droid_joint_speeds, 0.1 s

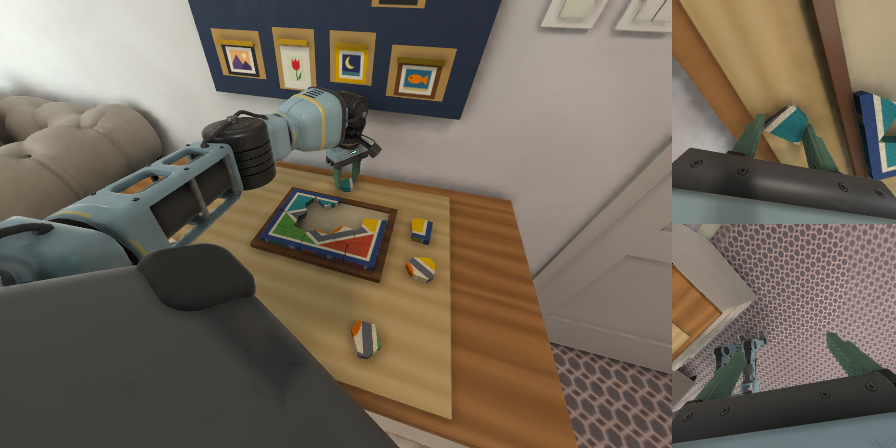R joints 39 122 12 108 126 -96 21, 376 -446 333, 0 0 -100, 0 -100 0, 110. L joints 112 35 -81 34 -97 85 -103, 670 452 26, 1 0 -100, -98 20 -1, 50. Torso joints 334. Base. Head 43 46. Camera 197 55 476, 51 48 -71, 68 -73 0

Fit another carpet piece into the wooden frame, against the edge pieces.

[0.00, 0.00, 0.00, 0.00, 0.00, 0.00, 0.00, 0.00, 0.10, 0.18, 0.00, 0.36, 0.01, 0.15, 0.00, 0.56, 0.000, 0.000, 0.000, 0.00, 0.00, 0.00]
